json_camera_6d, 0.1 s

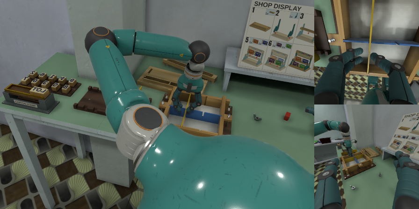R 484 -14 756, -72 -41 56, 70 -42 58, 126, tips 0 -75 146, 12 74 147, -12 74 147. L 102 11 952, -12 75 65, 96 26 -12, 16, tips 0 17 146, 12 -16 147, -12 -16 147. Base. Camera 691, 5 -78 -63
{"right": {"position": [0.484, -0.014, 0.756], "rotation": [0.001, -0.809, -0.588, 0.697, -0.421, 0.580], "gripper": 0.126, "thumb": [0.000, -0.075, 0.146], "index": [0.012, 0.074, 0.147], "middle": [-0.012, 0.074, 0.147]}, "left": {"position": [0.102, 0.011, 0.952], "rotation": [0.261, -0.609, 0.749, 0.958, 0.258, -0.125], "gripper": 0.016, "thumb": [0.000, 0.017, 0.146], "index": [0.012, -0.016, 0.147], "middle": [-0.012, -0.016, 0.147]}, "base": [0.000, 0.000, 0.000]}

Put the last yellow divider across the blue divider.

{"right": {"position": [0.484, -0.014, 0.756], "rotation": [0.001, -0.809, -0.588, 0.698, -0.421, 0.580], "gripper": 0.126, "thumb": [0.000, -0.075, 0.146], "index": [0.012, 0.074, 0.147], "middle": [-0.012, 0.074, 0.147]}, "left": {"position": [0.073, -0.011, 0.945], "rotation": [0.261, -0.608, 0.750, 0.958, 0.258, -0.124], "gripper": 0.017, "thumb": [0.000, 0.018, 0.146], "index": [0.012, -0.016, 0.147], "middle": [-0.012, -0.016, 0.147]}, "base": [0.000, 0.000, 0.000]}
